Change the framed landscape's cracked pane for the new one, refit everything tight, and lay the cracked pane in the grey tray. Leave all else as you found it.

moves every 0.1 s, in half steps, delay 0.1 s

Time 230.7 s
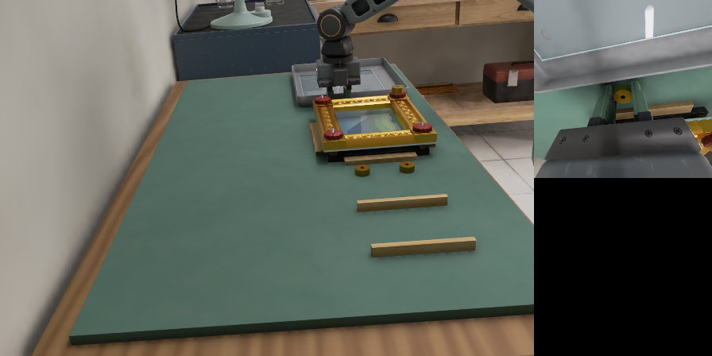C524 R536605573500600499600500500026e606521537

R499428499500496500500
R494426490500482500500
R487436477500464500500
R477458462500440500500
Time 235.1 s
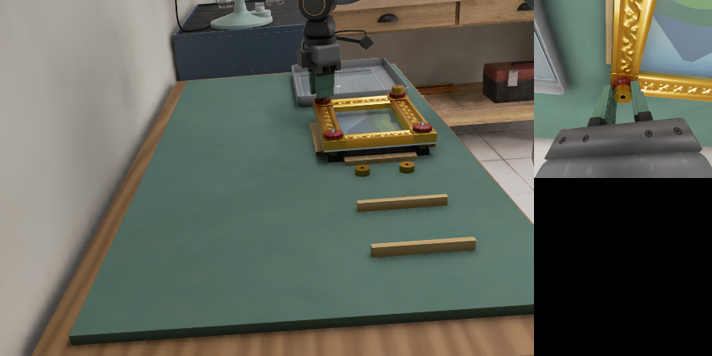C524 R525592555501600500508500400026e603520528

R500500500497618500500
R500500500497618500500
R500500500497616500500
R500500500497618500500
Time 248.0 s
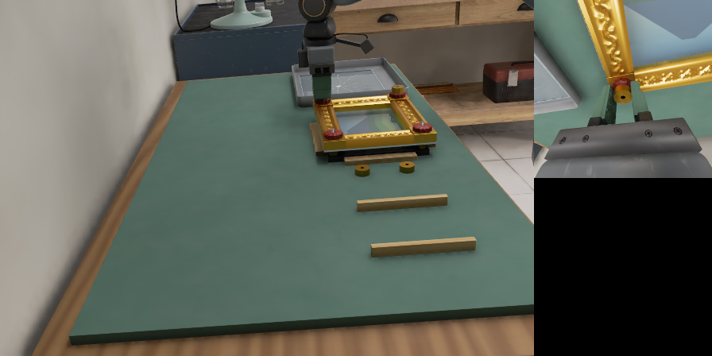C524 R525593555501600499475500403026e603521528

R500498500500618500500
R500498500500618500500
R500498500500618500500
R500498500500616500500
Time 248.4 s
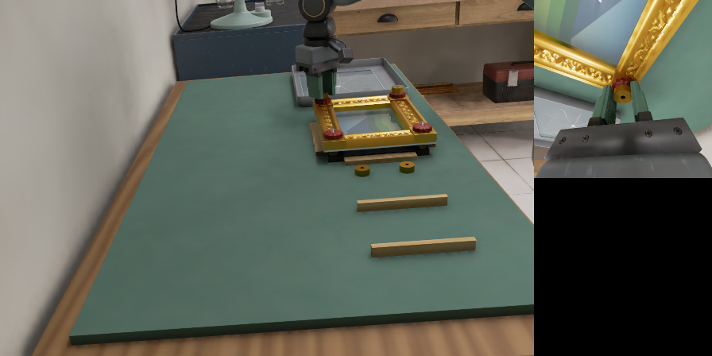C524 R525593555501600499408501460026e603521528

R500498500500618500500
R500498500500620500500
R500498500500618500500
R500498500500618500500
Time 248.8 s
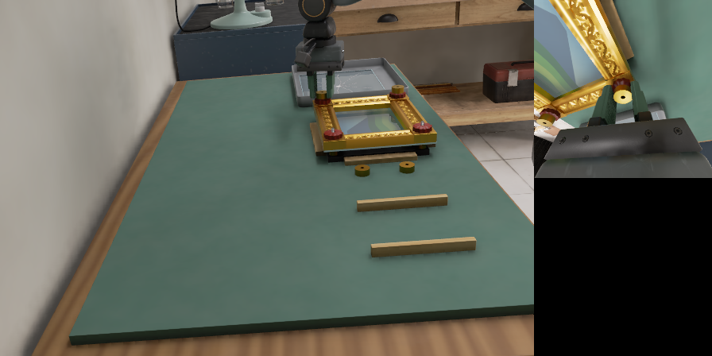C524 R526593555501600499411501546026e603521528

R500498500500618500500
R500498500500618500500
R500498500500618500500
R499498501500610500510
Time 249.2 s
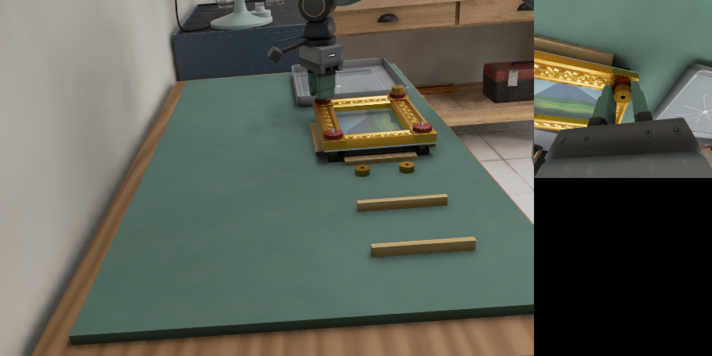C524 R526593555501600499491501600026e603521528

R499498501500568500505
hold
hold
R500498500500500500500
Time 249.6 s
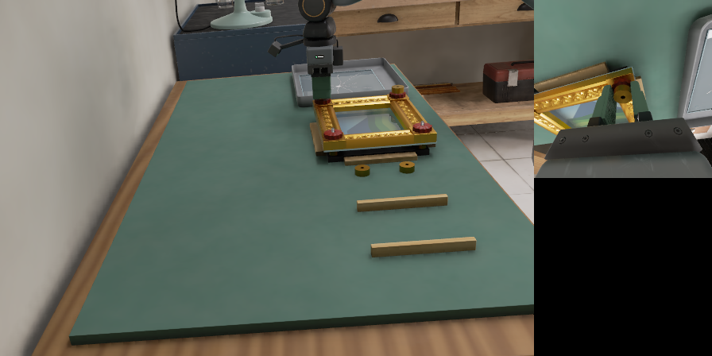C524 R525593555501600499511501599026e603521528

hold
hold
hold
R500500500500450500500
R500500500500400500500
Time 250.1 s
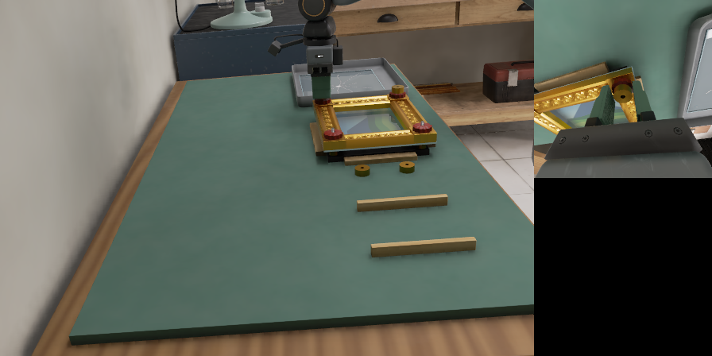C524 R525592555501600499506501600031e603521528

R500500500500384500500
R500500500500382500500
R500500500500382500500
R500500500500382500500
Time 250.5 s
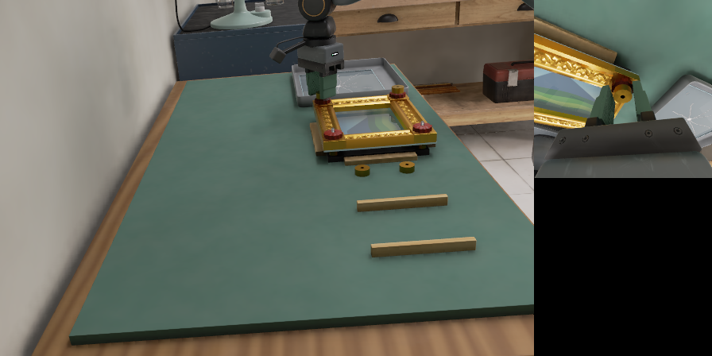C524 R525592555501600499427501568031e603521528

R500500500500384500500
R500500500500384500500
R500500500500382500500
R500500500500382500500
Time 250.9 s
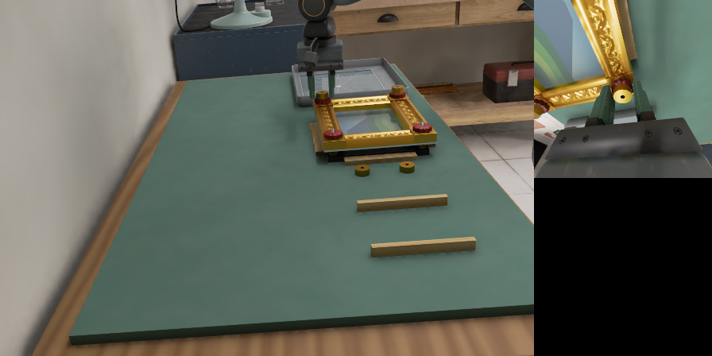C524 R525592555501600500403501475031e603521528

R500500500500382500500
R500500500500380500500
R500500500500382500500
R500500500500382500500
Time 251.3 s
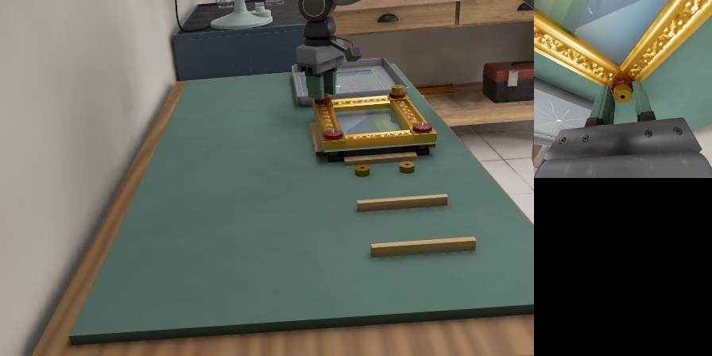C524 R525592555501600499459500409031e603520528

R500500500500382500500
R500500500500382500500
R500500500500384500500
R501500501500382500500
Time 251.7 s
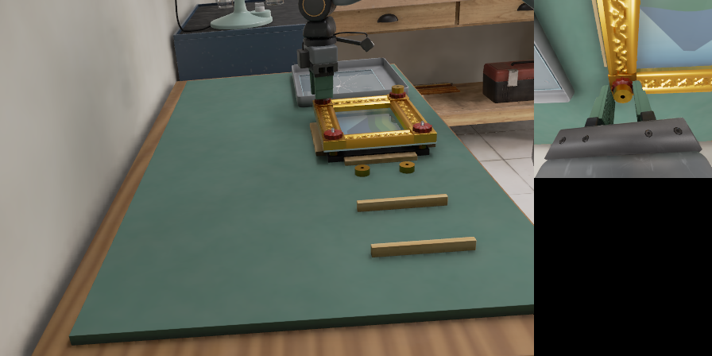C524 R525592555501600499536499407031e603521528

R501500501500382500500
R500500500501382501500
R500498500501382501500
R500498500500384500500
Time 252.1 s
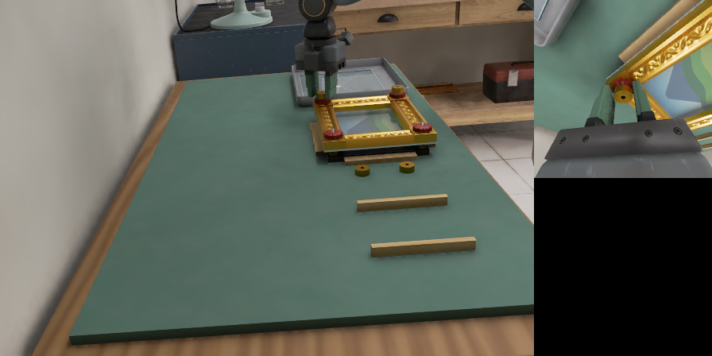C524 R526593555500600499595500470031e603520528

R499500501500382500500
R500502500500382500500
R500500500500382500500
R500500500501392501469
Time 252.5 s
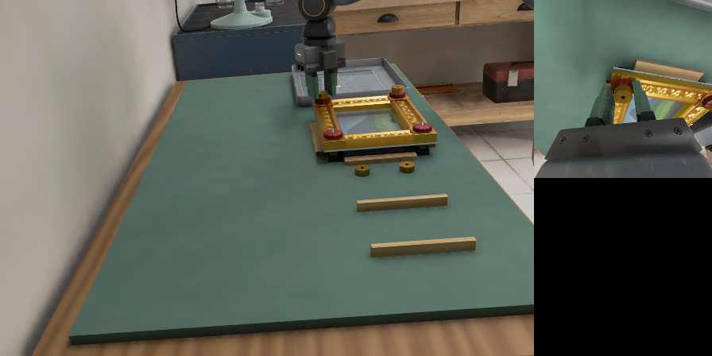C524 R525592555501600499576500565031e603521528

R500500500501434501500
R500498500500476500500
hold
hold
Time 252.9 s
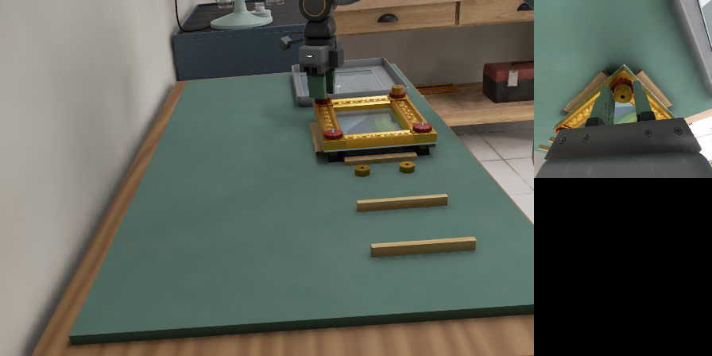C524 R525592555500600499553500585026e603521528

hold
R500500500500508500500
R500500500500550500500
R500500500500594500500
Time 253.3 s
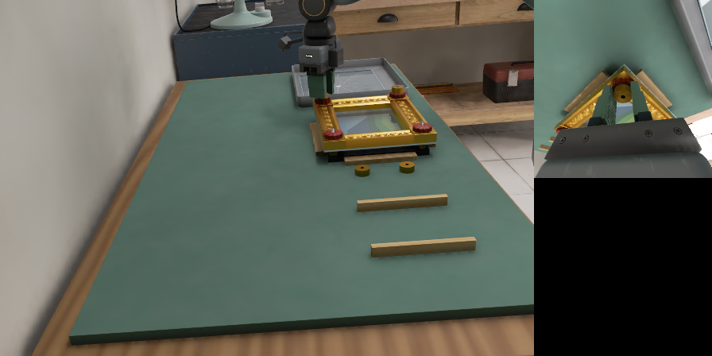C524 R525592555500600499566500575025e603520528

R500500500500614500500
R500500500500618500500
R500500500500620500500
R500500500500620500500
